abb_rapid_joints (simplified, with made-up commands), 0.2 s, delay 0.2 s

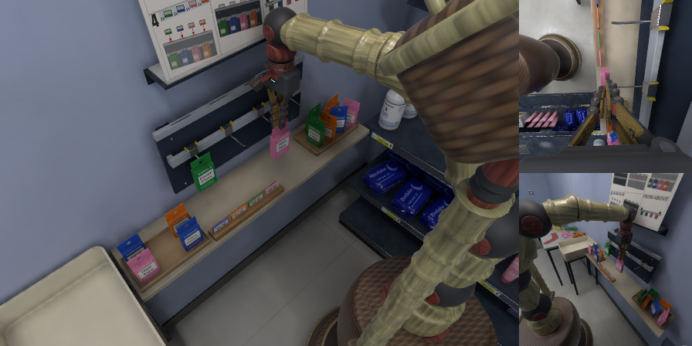R joints -23 -1 26 74 0 80 89, 536 218 275, 0 0 -100, 91 42 0, 2. Torso joints 23. Base. Camera -162 465 935, 62 -16 -77, -29 -96 -3
MoveAbsJ [-23.3,-0.5,25.7,74.2,-0.1,80.4,88.7], v10, fine, tool0;
g_MoveTo 1.5;
Set_torso [23.1];
Set_base [0.0,0.0,0.0];

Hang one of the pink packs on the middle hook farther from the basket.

MoveAbsJ [-23.3,0.7,25.5,73.0,-0.1,79.7,89.2], v80, fine, tool0;
g_MoveTo 0.0;
Set_base [-0.1,0.1,0.0];
